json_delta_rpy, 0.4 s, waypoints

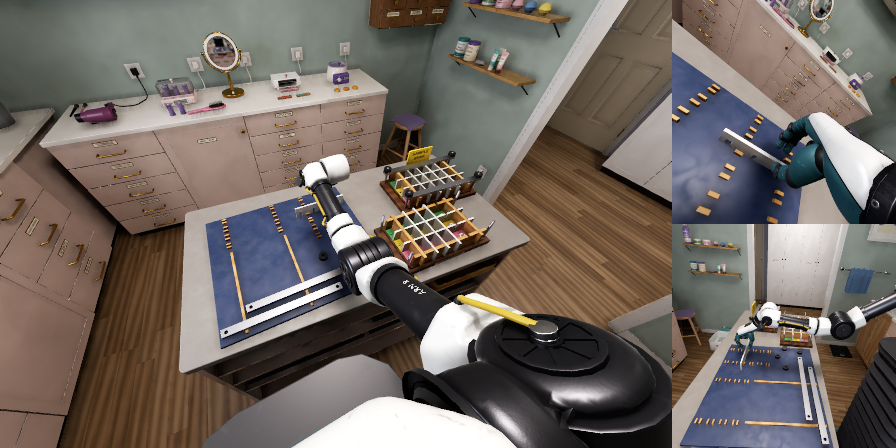R 689 -275 79, 5 -1 -100, 100 -4 5, 21, tips 15 29 125, 24 65 126, 6 65 125, -10 40 66, -21 39 60. Base. Head -26 48. Camera 65 -38 674, 60 -29 -75, -44 -90 0

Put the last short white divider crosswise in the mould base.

{"arm": {"position": {"x": -0.3, "y": 2.6, "z": -31.4}, "rotation": {"roll": 0.1, "pitch": -0.1, "yaw": 0.4}, "thumb": {"thumb_x": -0.1, "thumb_y": -0.3, "thumb_z": 0.0}, "index": {"index_x": -0.5, "index_y": 0.0, "index_z": 0.0}, "middle": {"middle_x": 0.0, "middle_y": 0.7, "middle_z": 0.6}, "ring": {"ring_x": 0.0, "ring_y": 0.0, "ring_z": 0.1}, "little": {"little_x": 0.2, "little_y": 0.0, "little_z": 0.0}}}
